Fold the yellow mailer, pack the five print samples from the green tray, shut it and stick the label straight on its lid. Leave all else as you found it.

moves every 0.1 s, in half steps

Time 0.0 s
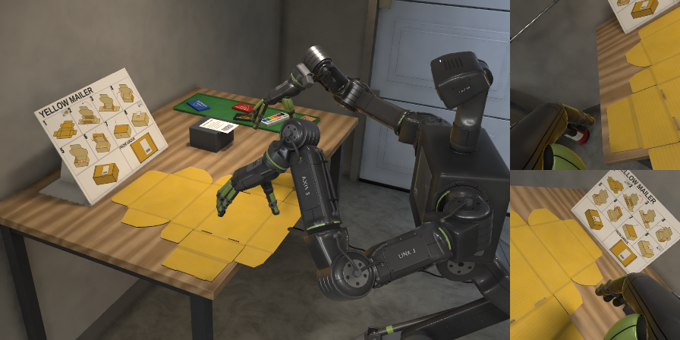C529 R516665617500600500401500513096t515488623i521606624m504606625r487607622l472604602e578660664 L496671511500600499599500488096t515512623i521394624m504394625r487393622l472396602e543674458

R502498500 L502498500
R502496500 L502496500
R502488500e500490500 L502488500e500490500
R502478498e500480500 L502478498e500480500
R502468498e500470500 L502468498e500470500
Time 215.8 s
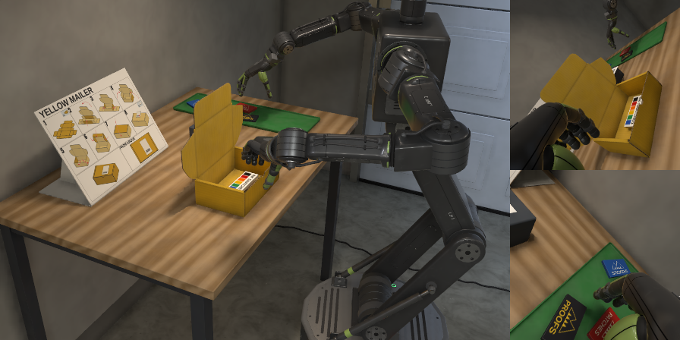C529 R502688741500600500403500525096t515489623i521600626m504605625r487605621l472603603e597619753 L505665541476593528523533409060t515491625i521416625m504416625r487415622l473413609e590619488

hold
hold
R502498498
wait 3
R486522499
R472548497
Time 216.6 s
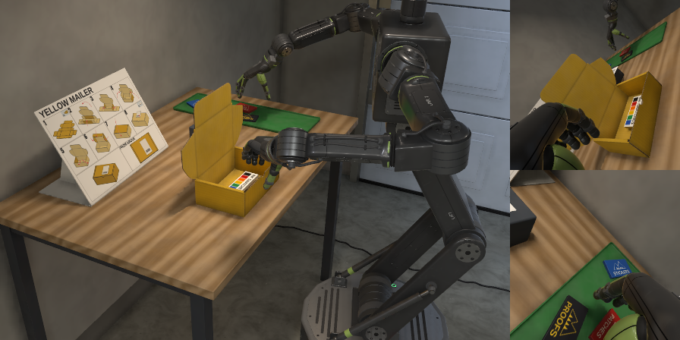C529 R500691741500600500403500525096t515489623i521600626m504605625r487605621l472603603e595620752 L505665541476593528523533409060t515491625i521416625m504416625r487415622l473413609e590619488

R464564496
R464566496
R478556497
R492542500
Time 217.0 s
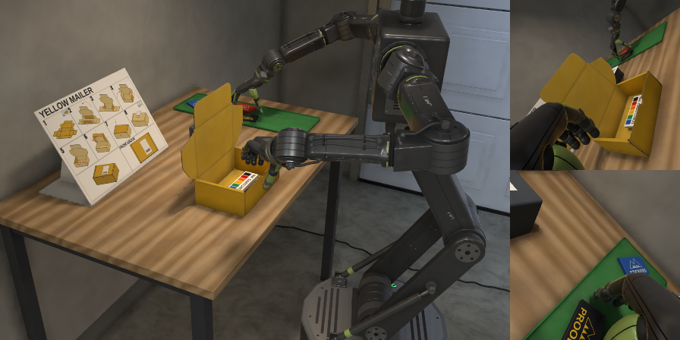C529 R493705740501600500403501525096t515489623i521600626m504605625r487605621l472603603e586627749 L504665541476593528523533409060t515491625i521416625m504416625r487415622l473413609e590619488

R500536500
R502532500
R502518500
hold
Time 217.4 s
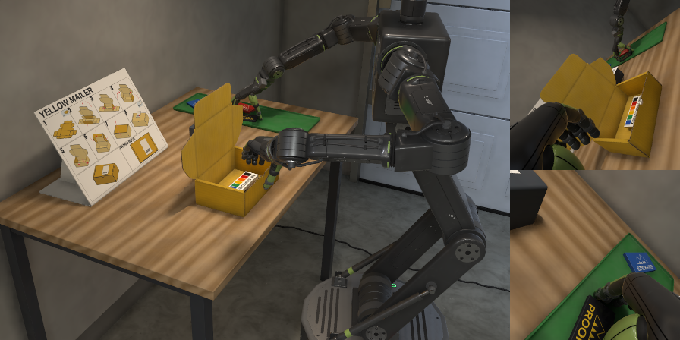C529 R493710740500600500403500525096t515489623i521600626m504604625r487605621l472603603e584630748 L505665541476593528523533409060t515491625i521416625m504416625r487415622l473413609e590619488

hold
Rt500514501i500493499m500487500r500487500l500491504
hold
Ri500492499m500488500r500489500l500492504
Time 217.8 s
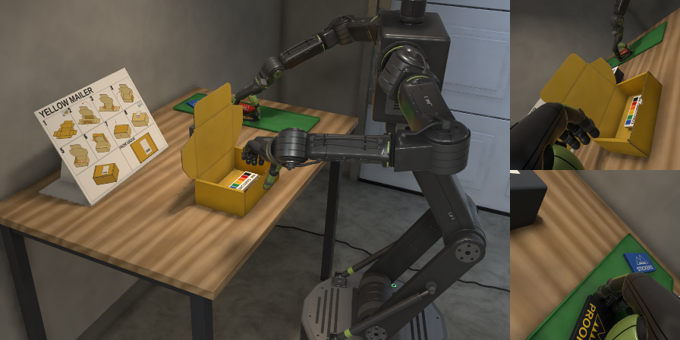C529 R493710740500600500403500525086t515496624i521596625m504596625r487595621l472595607e584630748 L505665541476593528523533409060t515491625i521416625m504416625r487415622l473413609e590619488

R504502500t500504502i500502501m500503501r500499500l501500500
Rt499511502i500499502m500502501
Rt500519502i499494502m500500501
Ri499491501r500498501l499502499
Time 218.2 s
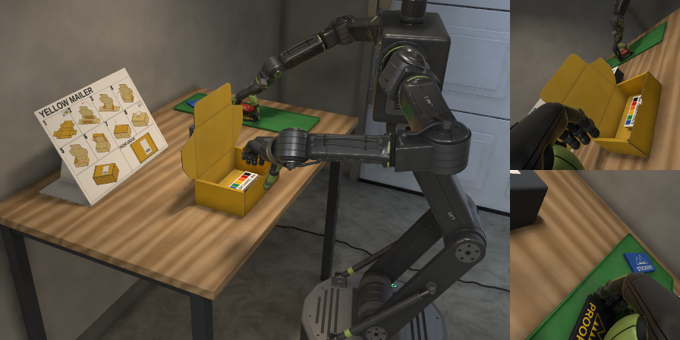C529 R493710740500600500403500525085t516498625i521598626m504598625r487597621l473593608e585630748 L505665541476593528523533409060t515491625i521416625m504416625r487415622l473413609e590619488

Ri500490501m500496500r500496501
Rt499516501
hold
Rr501497500
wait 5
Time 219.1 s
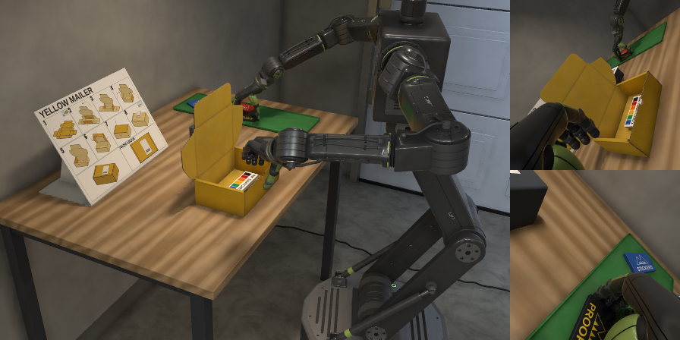C529 R493710740500600500403500525084t516498625i521597626m504598625r488597621l473592608e584630747 L505665541476593528523533409060t515491625i521416625m504416625r487415622l473413609e590619488

R504476500
R504448498
R505428480500496500500
R514430455500490500500
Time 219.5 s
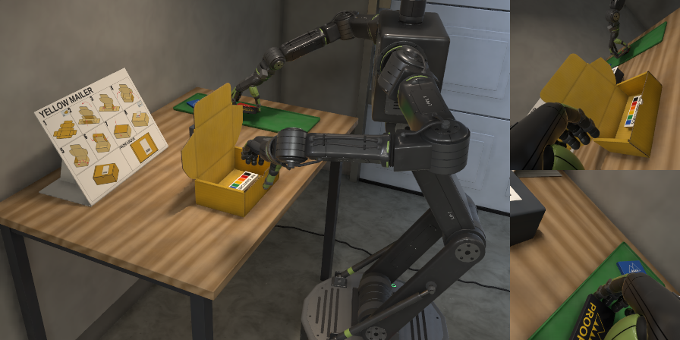C529 R494699737500600500403500523085t515498625i521597626m504598625r488596621l473592608e587626749 L505665541476593528523533409060t515491625i521416625m504416625r487415622l473413609e590619488

R520448431500484500500e510478507
R522470415500480500500e502486502
R525482409500478500500
R525486407498478500500
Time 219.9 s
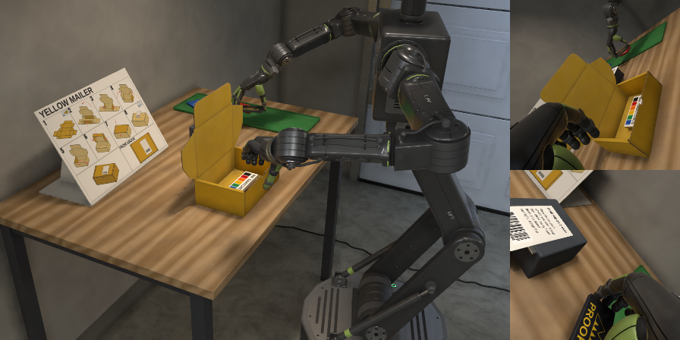C529 R498693718500600501400500508085t515498625i521597626m504598625r488596621l473592608e588623750 L505665541476593528523533409060t515491625i521416625m504416625r487415622l473413609e590618488

R525484407498478500500
R527484407500478500500
R527482407500478500500t500516501r499496501
R525482409498478500500e471502488
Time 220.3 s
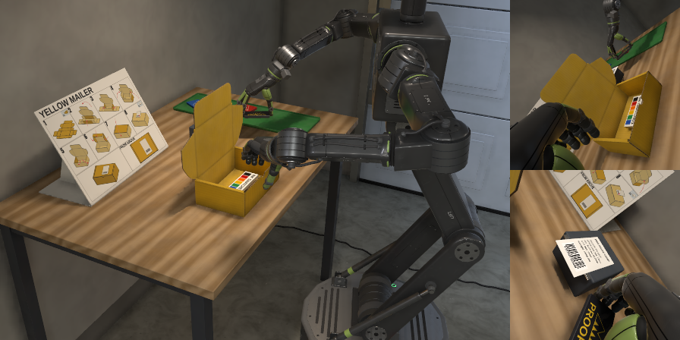C529 R504690698500600500400500491084t515498625i521597626m504598625r487595621l473593608e586625749 L505665541476593528523533409060t515491625i521416625m504416625r487415622l473413609e590618488

R525484409498478500500
R525484409500478500500
R525482407500478500500
R525482409498478498500
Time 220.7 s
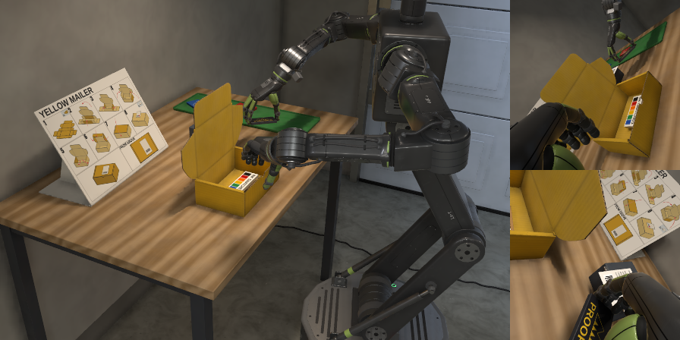C529 R509686677500600500403500475084t515499625i521598626m504598625r487594622l473593608e578626746 L505665541476593528523533409060t515491625i521416625m504416625r487415622l473413609e590619488

R525484409498478498500i499489502m500495501r501500500e451506473
R525484409500478500500e448506469
R517484409500476500500e442508461
R507486406498472500500e438506455
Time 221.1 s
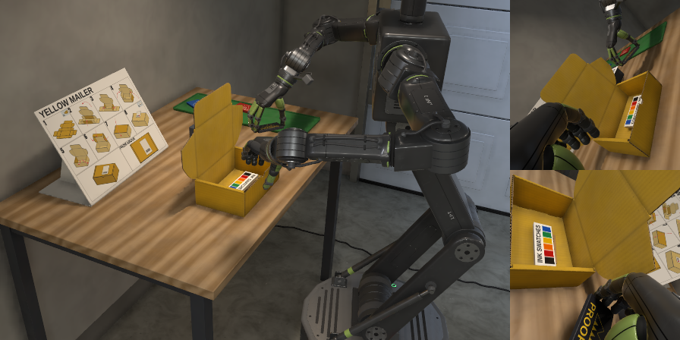C529 R512683656500600500409501458084t515499625i521598626m504598626r488594622l473593608e566628738 L505665541476593528523533409060t515491625i521416625m504416625r487415622l473413609e590619488

R491490407498470500500e435502447
R477494411500466502500e435500441
R464498416500464502500e439496439
R458500420498464500500
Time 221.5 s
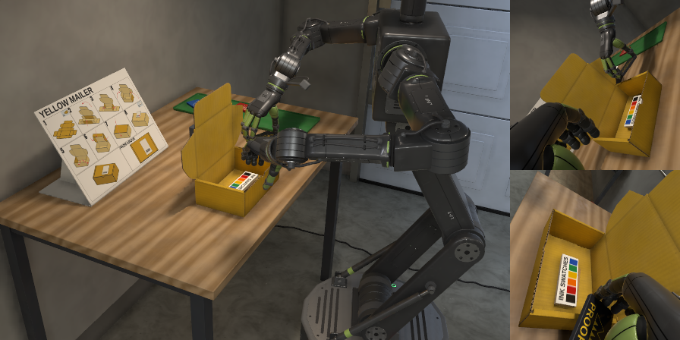C529 R507683639500600501421501438084t515499625i521598626m504598626r488594622l473593608e552628726 L504665541476593528523533409060t515491625i521416625m504416625r487415622l473413609e590618488

R454498421498464500500
R454500421498464502500
R454506421498466502500
R456516426500468500500
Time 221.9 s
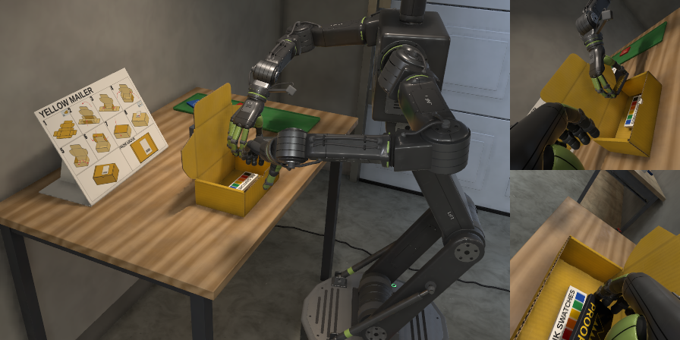C529 R495684619501600500444501417084t515499625i521598626m504598626r488594622l473593608e541627709 L505665541476593528523533409060t515491625i521416625m504416625r487415622l473413609e590618488

R469542444500478502500
R482570463498488502500
R493574482
R498562494e501530476
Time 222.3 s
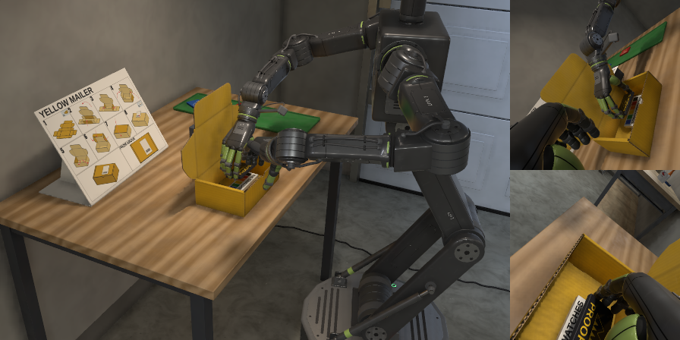C529 R491698611501600500451500413084t515499625i521598626m504598626r488594622l473594608e538634697 L504665541476593528523533409060t515491625i521416625m504416625r487415622l473413609e590619488

R500548500
R502538500
R502520500
hold
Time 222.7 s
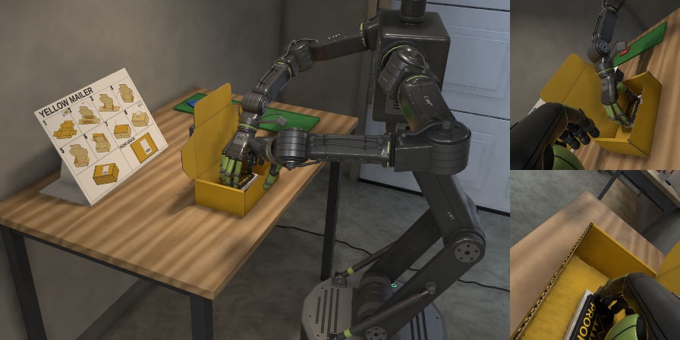C529 R490705610500600499451499413084t515498625i521597626m504598626r488594622l472594607e538638695 L505665541476593528523533409060t515491625i521416625m504416625r487415622l473413609e590619488

hold
Rt501512501i500492501m500497500l500501500
R504500504t500504501i500497501m500499500
Rt500499500i500501500m500501500r500501500
R502496504t500497500i500503500m500503500r500504500l500502499
R504476506t500496500i500504499m500505500r500505500l500504498
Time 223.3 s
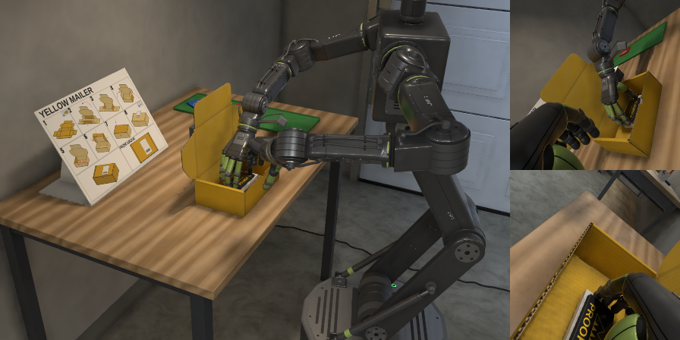C529 R490705610500600499451499413087t515496625i521599626m504599626r488594622l472595607e538638695 L505665541476593528523533409060t515491625i521416625m504416625r487415622l473413609e590619488

R506450508t500492498i500505498m500507500r500513500l500510495
R505426510500502500500i500504499
R509414519500504500500i500503499r500506500
R522428537500516500500i500502500
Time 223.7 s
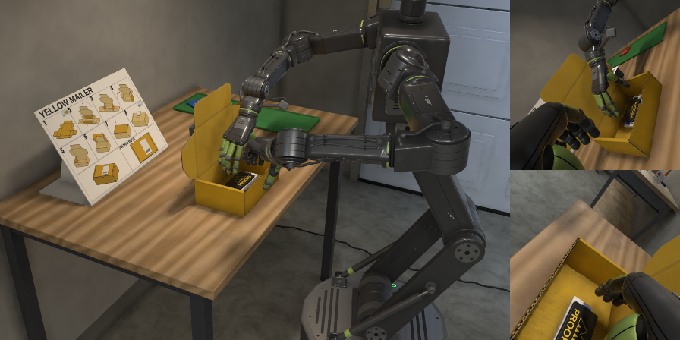C529 R491690613500600500449499414096t515489623i521605624m504606626r488607622l472604602e538631701 L505665541476593528523533409060t515491625i521416625m504416625r487415622l473413609e590619488

R533452556500528500500e515470557
R539474566500534500500e525482563
R540490568500536498500
R542496568500536498500
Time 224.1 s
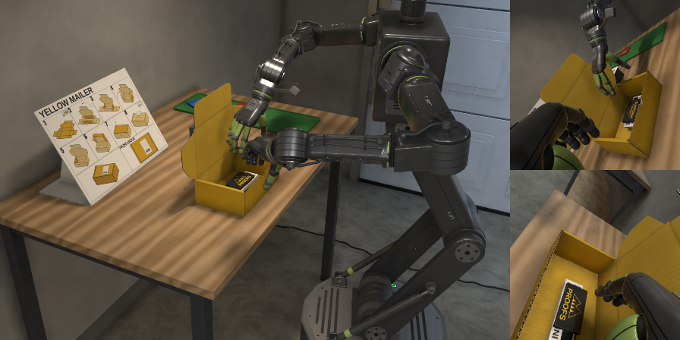C529 R499684626500600499430499429096t515488623i521604625m504606626r488607622l472605602e543628715 L505665541476593528523533409060t515491625i521416625m504416625r487415622l473413609e590619488

R541496566502536500500
R541496566502536500500
R540496568500536498500
R538496572500536498500e542500546
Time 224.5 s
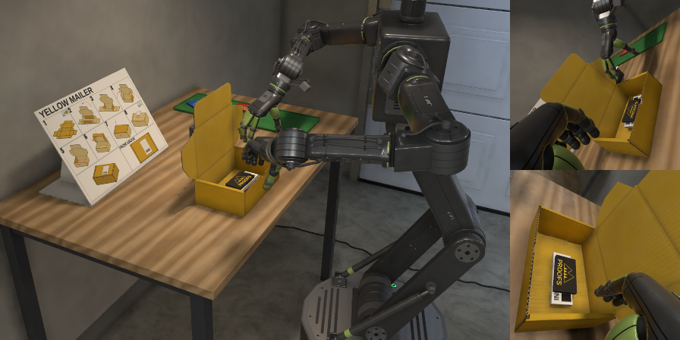C529 R508683641500600500413499451096t515488623i521604625m504606626r488607622l472605602e553630726 L505665541476593528523533409060t515491625i521416625m504416625r487415622l473413609e590619488

R534498576500536500500e544496544
R524498583502534500500
R515500593502532498500
R503502596500530498500
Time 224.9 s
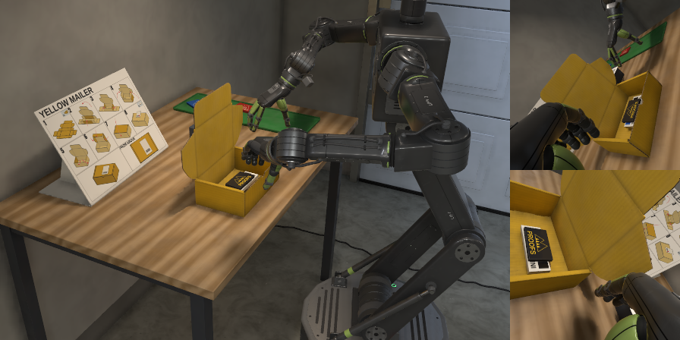C529 R513683659500600500403500475096t515488623i521604625m504606626r488607622l472605602e564629737 L505665541476593528523533409060t515491625i521416625m504416625r487415622l473413609e590619488

R495504596500526500500
R489502596500522500500
R489504598500522500500e556478533
R489504598500522500500
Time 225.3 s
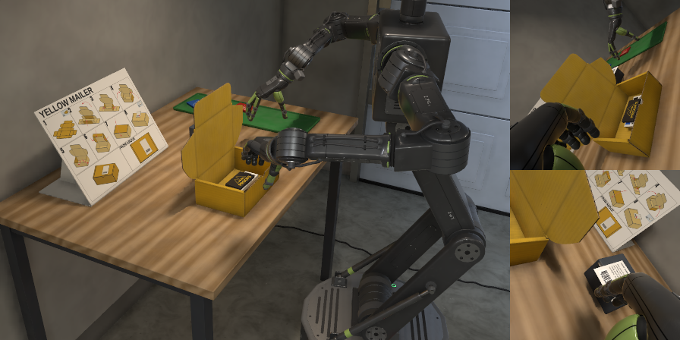C529 R511684680500600500400500494096t515488623i521604625m504606626r488607622l472605602e578626746 L505665541476593528523533409060t515491625i521416625m504416625r487415622l473413609e590619488

R487504597502524500500
R487504595502524500500
R489502596500522500500
R489502598500522500500
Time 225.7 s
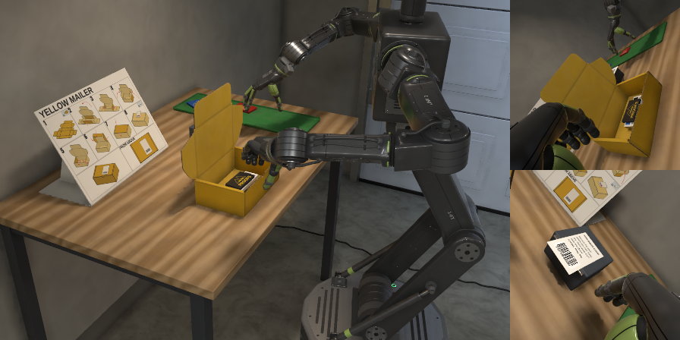C529 R508685702500600500401500512096t515488623i521604625m504606626r488607622l472605602e588623750 L505665541476593528523533409060t515491625i521416625m504416625r487415622l473413609e590619488

R487504597500524500500
R487504595500524500500
R487502595502522500500e520484507
R489502596502522500500
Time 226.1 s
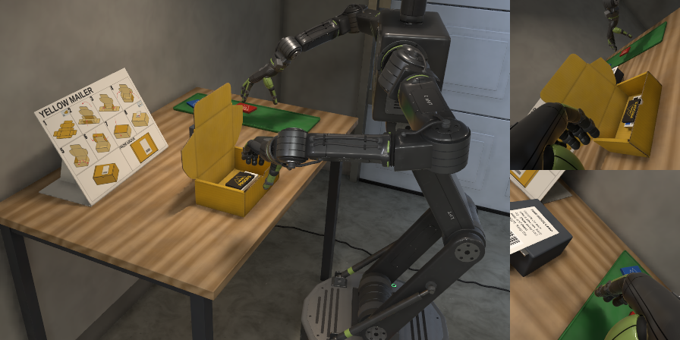C529 R505686723500600500404500529096t515488623i521604625m504606626r488607622l472605602e594620752 L505665541476593528523533409060t515491625i521416625m504416625r487415622l473413609e590619488

R487502595500524500500
R489504596500524500500
R489504596502524502500
R487504597502522502500
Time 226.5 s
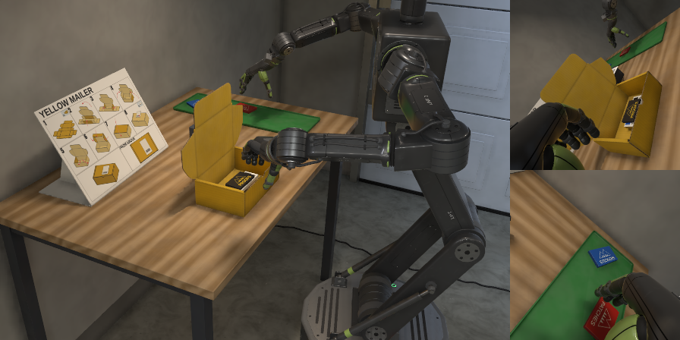C529 R503687744500600500411500546096t515488623i521604625m504606626r488607622l472605602e596620752 L505665541476593528523533409060t515491625i521416625m504416625r487415622l473413609e590619488

R487502591500522500500
R490500576500518500500
R495500556502514500500
R498500530
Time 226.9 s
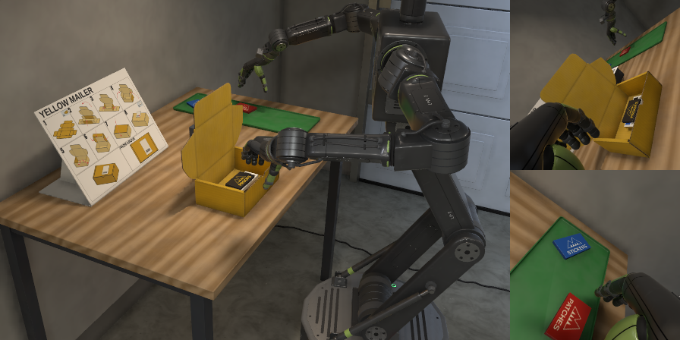C529 R500688761500600500418501558096t515488623i521604625m504606626r488607622l472605602e594620752 L505665541476593528523533409060t515491625i521416625m504416625r487415622l473413609e590619488

hold
hold
hold
hold
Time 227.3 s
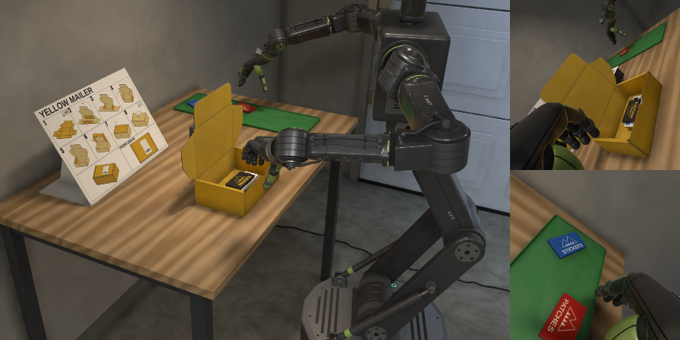C529 R500688762500600500419500558096t515488623i521604625m504606626r488607622l472605602e594620752 L505665541476593528523533409060t515491625i521416625m504416625r487415622l473413609e590619488

hold
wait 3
R500502500t500502501i500499500m500498500r500498500l500498501
R488522503t500501501i500501500l500499501
R472544507
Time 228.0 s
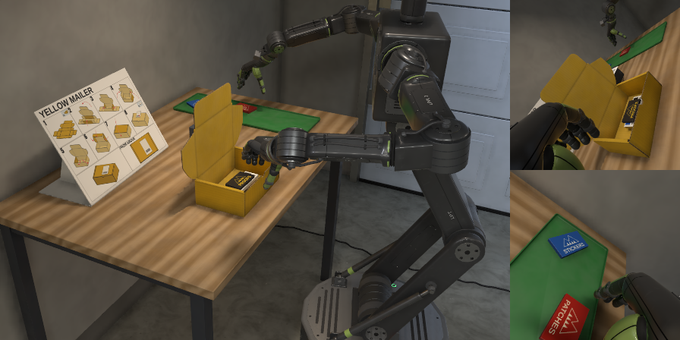C529 R498692763500600500419500558096t515489623i521602626m504605626r488605622l472604603e592622751 L505665541476593528523533409060t515491625i521416625m504416625r487415622l473413609e590619488

R464560508500502500500i500503499e451524481
R464566508e449528477
R476554505e461524482
R492544502
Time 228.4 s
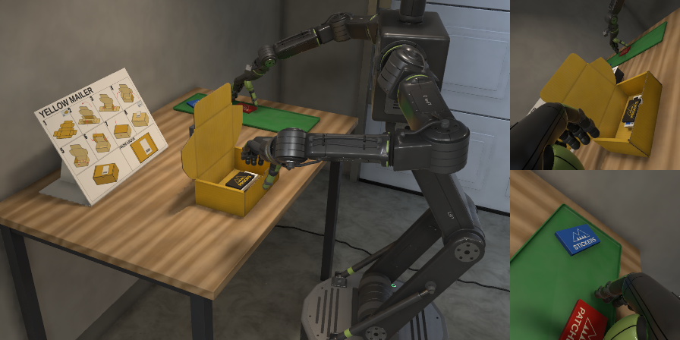C529 R491705764501600500419501559096t515489623i521602625m504604626r488605622l473602603e582627747 L504665541476593528523533409060t515491625i521416625m504416625r487415622l473413609e590619488

R500534502
R504530500500500502500
R502518500
hold
